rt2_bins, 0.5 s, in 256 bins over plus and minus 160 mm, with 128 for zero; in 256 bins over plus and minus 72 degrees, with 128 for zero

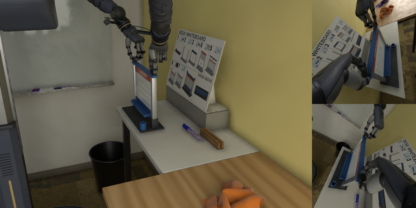R 479 -94 265, 0 0 -100, 30 95 0, 20, tips 14 29 124, 24 66 125, 6 64 124, -9 40 59, -21 40 53. L 487 166 266, 0 1 -100, -54 84 1, 21, tips 16 -30 124, 23 -66 125, 6 -65 124, -10 -41 57, -22 -41 52. Camera 19 -1165 571, 37 85 -36, 92 -40 0

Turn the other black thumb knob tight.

0 126 129 127 128 128 79 239 129 127 129 128 129 129 128 130 129 127 129 126 128 129 127 129 128 128 128 128 78 239 128 128 128 128 128 128 128 128 128 129 128 127 128 127 127
